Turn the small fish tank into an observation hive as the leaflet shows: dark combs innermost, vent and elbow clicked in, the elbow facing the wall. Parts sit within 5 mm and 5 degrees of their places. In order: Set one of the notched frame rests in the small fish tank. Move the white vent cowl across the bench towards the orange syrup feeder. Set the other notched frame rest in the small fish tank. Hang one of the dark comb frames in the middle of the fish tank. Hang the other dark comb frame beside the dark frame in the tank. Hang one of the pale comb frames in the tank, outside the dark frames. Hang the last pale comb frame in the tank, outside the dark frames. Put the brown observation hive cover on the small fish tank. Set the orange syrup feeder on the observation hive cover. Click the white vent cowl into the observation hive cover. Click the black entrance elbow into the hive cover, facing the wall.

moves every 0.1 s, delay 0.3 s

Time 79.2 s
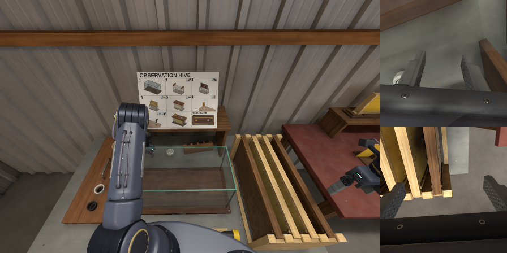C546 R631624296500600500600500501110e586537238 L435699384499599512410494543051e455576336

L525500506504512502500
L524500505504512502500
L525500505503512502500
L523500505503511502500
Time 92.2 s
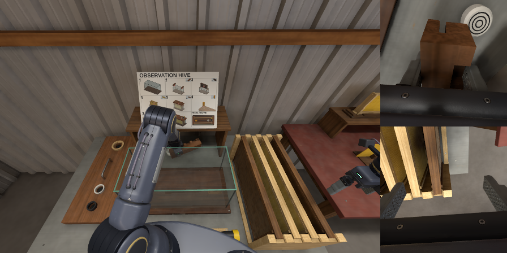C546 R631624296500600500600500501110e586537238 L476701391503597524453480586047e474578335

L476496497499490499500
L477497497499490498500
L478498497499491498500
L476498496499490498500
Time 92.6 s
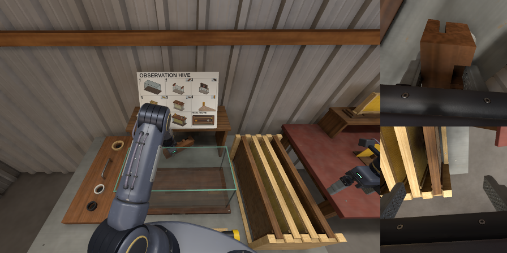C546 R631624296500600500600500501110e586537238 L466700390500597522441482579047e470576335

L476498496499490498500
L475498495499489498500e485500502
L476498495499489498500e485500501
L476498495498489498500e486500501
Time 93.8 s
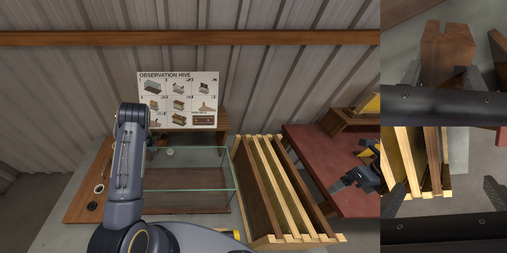C546 R631624296500600500600500501110e586537238 L434699384500599511410495543047e453576336

L479497498500498494500
L480498500501502492500
L483500502502508492500
L489500503504512494500
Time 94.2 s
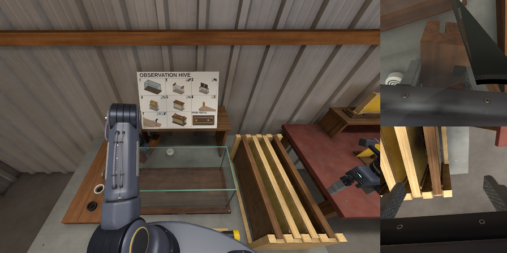C546 R631624296500600500600500501110e586537238 L425698382505600508407502535047e444577336

L494499502504508497500
L498498501502503499500
hold
hold
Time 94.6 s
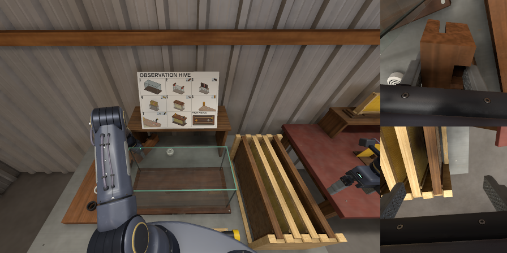C546 R631624296500600500600500501110e586537238 L419698383515598510412509547047e433579334

hold
hold
L501499499
L502499498
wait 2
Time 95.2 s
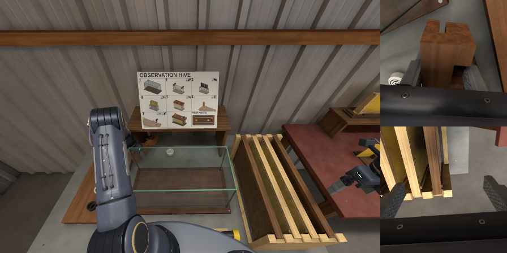C546 R631624296500600500600500501110e586537238 L419698383515598510412509548047e433579334

hold
L496499500501508499500
L493499500502516498500
L492500498503518498500
L492499497503518499500
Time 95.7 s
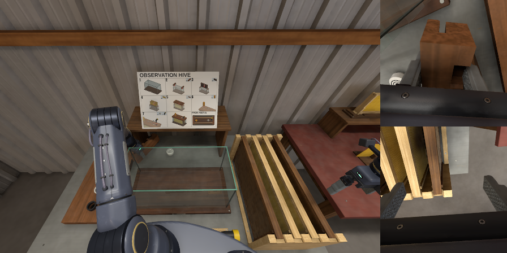C546 R631624296500600500600500501110e586537238 L420699383515598510413509549047e432579334

L491499496502519500500
L491499496501518501500
L490499494501518502500
L487498493501518504500
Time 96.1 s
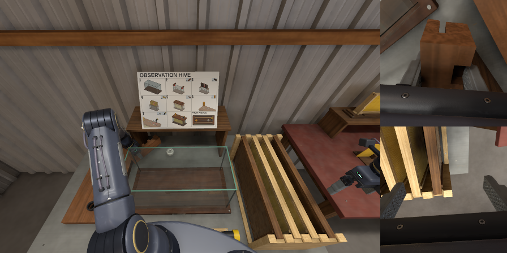C546 R631624296500600500600500501110e586537238 L416699382519598508430508571047e427581333

L484497492501517506500
L481497492501515507500
L479496492501514508500
L478494493501513508500
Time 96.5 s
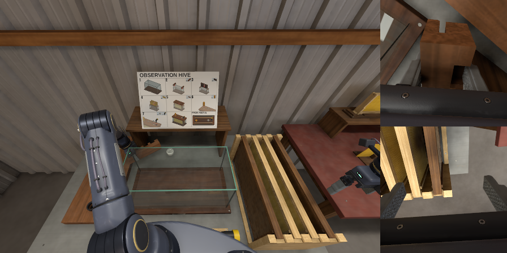C546 R631624296500600500600500501110e586537238 L411699380516599503451505587047e425581332

L484483494503511504500
L490471494504509500500
L494458495504509497500
L495450498504510496500
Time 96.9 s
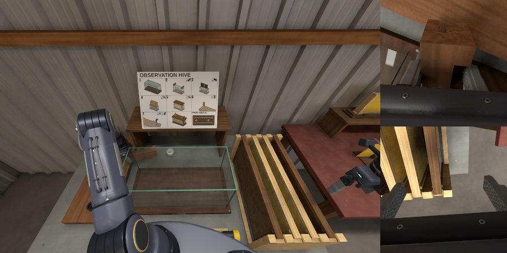C546 R631624296500600500600500501110e586537238 L402697377505600502471499596047e424578330

L497446501502510495500
L498444504501511495500
L500445505500512496500
L502447504499513496500
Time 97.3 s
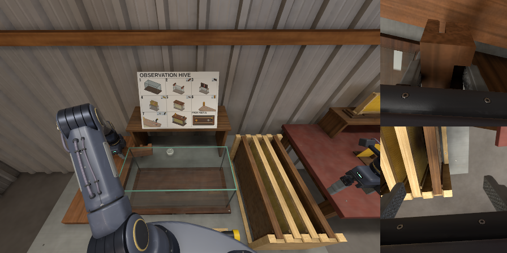C546 R631624296500600500600500501110e586537238 L400679376510599507484494599047e421565320

L504452502499515496500
L504461498499516497500
L504469494499517498500
L504477491499518499500
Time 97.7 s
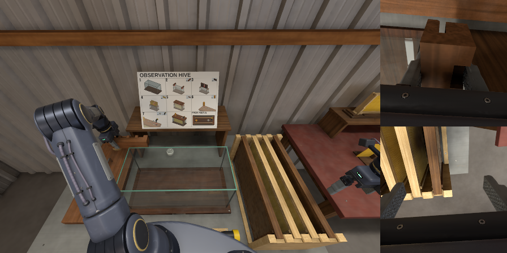C546 R631624296500600500600500501110e586537238 L400656378517599505503495600047e421559314

L504484489499518500500
L505488488500518500500
L505491487500519500500
L504493487500518501500
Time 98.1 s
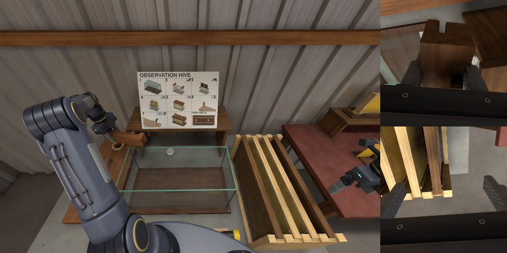C546 R631624296500600500600500501110e586537238 L401645376518598499529496596047e422556311

L504495488500518501500
L505496487500519501500
L504497486499519501500
L504497487500518501500
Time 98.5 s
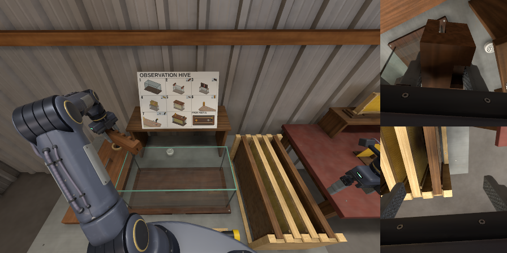C546 R631624296500600500600500501110e586537238 L403642371516599494554496584047e422552307

L504498487500518500500
L504498487500519500500
L504499487499519500500
L504499487499518501500
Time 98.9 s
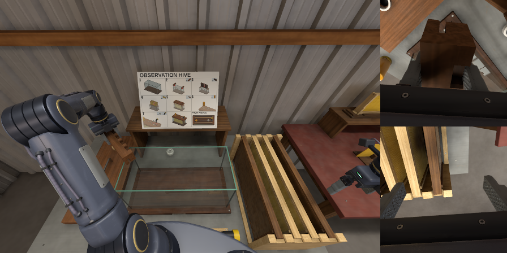C546 R631624296500600500600500501110e586537238 L405641365511599490576497565047e423550304

L504499487500518501500
L504499488500518500500
L504499488499518500500
L504500488499519500500
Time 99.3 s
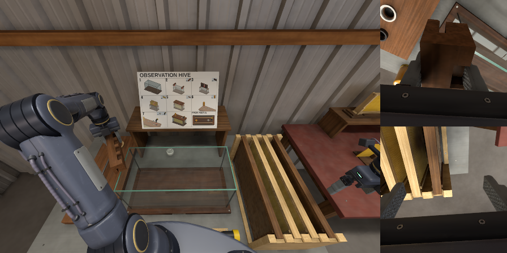C546 R631624296500600500600500501110e586537238 L407641360507599488591499541047e423547300

L504500488499518500500
L503499489499516500500
L502499493500511500500
L501499496
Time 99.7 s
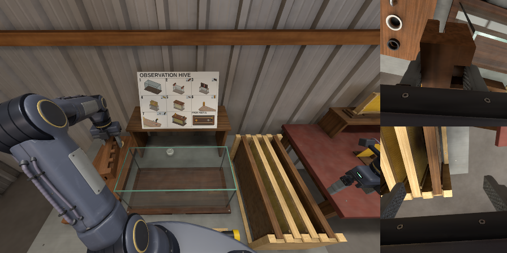C546 R631624296500600500600500501110e586537238 L408642356503599486599499514047e424545297

hold
hold
L513501497499500501500
L526504495
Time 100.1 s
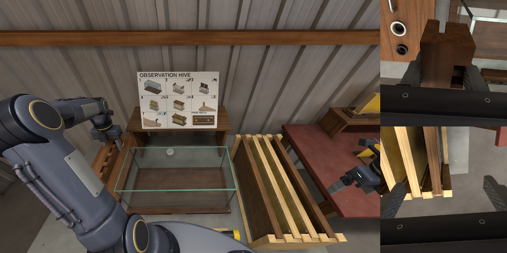C546 R631624296500600500600500501110e586537239 L409642353501599486600499501047e424544295

L529509495
L524513495
L513514496
L505513498
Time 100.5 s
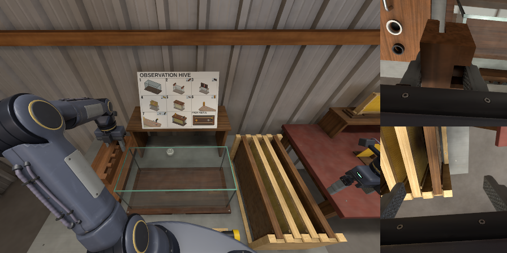C546 R631624296500600500600500501110e586537239 L416643352500599486600500501047e425544295

L500511498
L499511499
L500513499
L500515499
